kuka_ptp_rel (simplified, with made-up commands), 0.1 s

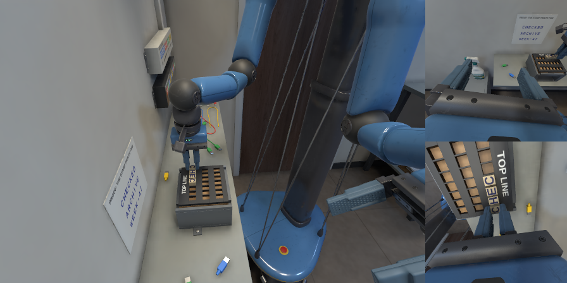R joints -33 22 83 0 -105 144, 488 49 117, 1 0 -100, 93 -36 1, 17. L joints 67 2 119 67 -101 109, 402 455 292, 84 -33 -42, -43 -89 -16, 94. Torso joints 803. Base. Camera 620 515 552, -32 -74 -59, -91 42 -3

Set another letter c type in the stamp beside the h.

R: PTP_REL {A1 0.19, A2 0.26, A3 -0.58, A4 0.38, A5 -0.09, A6 -0.09}
R: GRIP(27.2)
